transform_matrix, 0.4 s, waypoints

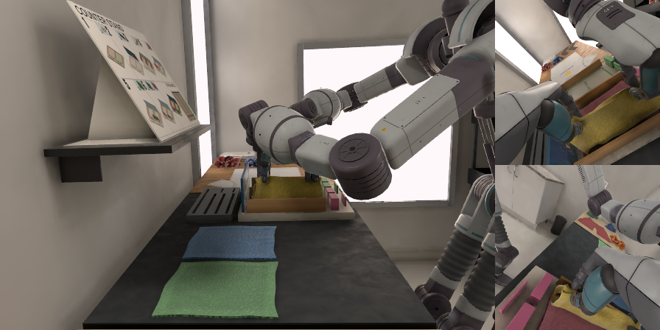R 473 -135 138, 0 1 -100, 0 100 1, 2, tips 22 40 152, 30 65 153, 6 60 154. L 638 -133 141, 1 0 -100, 0 100 0, 1, tips 23 -54 151, 30 -78 153, 5 -71 155. Base. Camera 597 1208 434, 7 -98 -18, -100 -7 -4
right matrix: -1.000 0.003 0.003 0.473 0.003 1.000 0.012 -0.135 -0.002 0.012 -1.000 0.138; gripper: 0.002; thumb: 0.022 0.040 0.152; index: 0.030 0.065 0.153; middle: 0.006 0.060 0.154
left matrix: -1.000 0.004 0.013 0.638 0.004 1.000 -0.004 -0.133 -0.013 -0.004 -1.000 0.141; gripper: 0.001; thumb: 0.023 -0.054 0.151; index: 0.030 -0.078 0.153; middle: 0.005 -0.071 0.155
base: 0.000 0.000 0.000

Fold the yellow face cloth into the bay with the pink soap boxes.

right matrix: -1.000 0.004 0.002 0.473 0.004 1.000 0.012 -0.150 -0.002 0.012 -1.000 0.130; gripper: 0.000; thumb: 0.023 0.053 0.149; index: 0.029 0.059 0.151; middle: 0.006 0.055 0.151
left matrix: -1.000 0.003 0.013 0.639 0.003 1.000 -0.004 -0.145 -0.013 -0.004 -1.000 0.132; gripper: 0.000; thumb: 0.023 -0.064 0.147; index: 0.030 -0.074 0.152; middle: 0.006 -0.064 0.152
